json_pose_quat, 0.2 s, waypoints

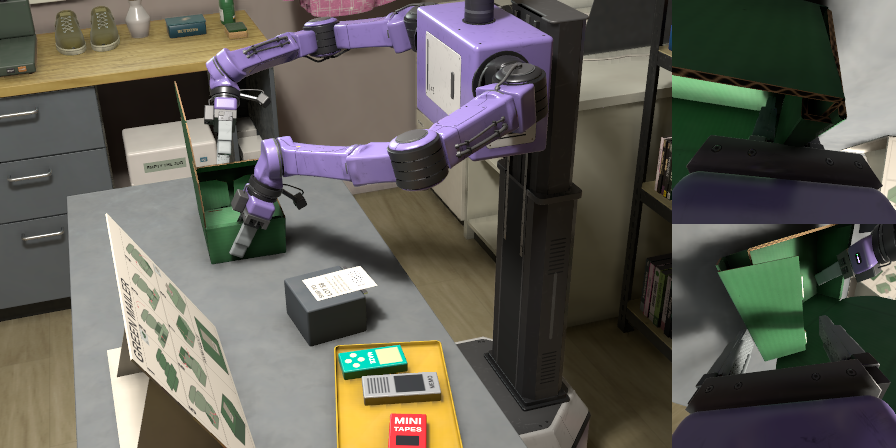R 591 -127 124, 21 63 -75, 2 76 65, 93. L 613 112 27, 49 -2 -87, 3 100 0, 24. Base. Camera 808 1725 923, -21 -86 -47, -96 27 -5
{"right": {"position": [0.591, -0.127, 0.124], "rotation": [0.095, 0.046, 0.933, 0.344], "gripper": 0.093}, "left": {"position": [0.613, 0.112, 0.027], "rotation": [0.251, 0.016, 0.968, -0.006], "gripper": 0.024}, "base": [0.000, 0.000, 0.000]}

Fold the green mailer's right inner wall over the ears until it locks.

{"right": {"position": [0.594, -0.110, 0.119], "rotation": [0.097, 0.064, 0.880, 0.460], "gripper": 0.094}, "left": {"position": [0.617, 0.113, 0.014], "rotation": [0.260, 0.016, 0.965, -0.006]}}
